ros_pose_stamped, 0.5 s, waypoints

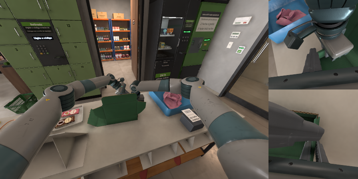R 680 -120 19, 0 0 -100, 1 -100 0, 14. L 737 -110 115, -16 -68 -71, -96 29 -6, 0. Base. Camera 145 -16 620, 82 -14 -56, -17 -99 0
right_pose: {position: {x: 0.6799, y: -0.1202, z: 0.0192}, orientation: {x: -1.000, y: -0.005, z: 0.000, w: 0.001}}
right_gripper: {position: 0.0139}
left_pose: {position: {x: 0.7373, y: -0.1105, z: 0.1152}, orientation: {x: 0.543, y: -0.749, z: 0.247, w: 0.288}}
left_gripper: {position: 0.0000}
base: {forward: 0.0000, left: 0.0000, turn_left: 0.000}

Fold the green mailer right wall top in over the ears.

right_pose: {position: {x: 0.6801, y: -0.1209, z: 0.0190}, orientation: {x: -1.000, y: -0.005, z: 0.001, w: 0.001}}
right_gripper: {position: 0.0000}
left_pose: {position: {x: 0.7279, y: -0.0455, z: 0.1373}, orientation: {x: 0.468, y: -0.814, z: 0.240, w: 0.248}}
left_gripper: {position: 0.0001}
base: {forward: 0.0001, left: 0.0000, turn_left: 0.000}
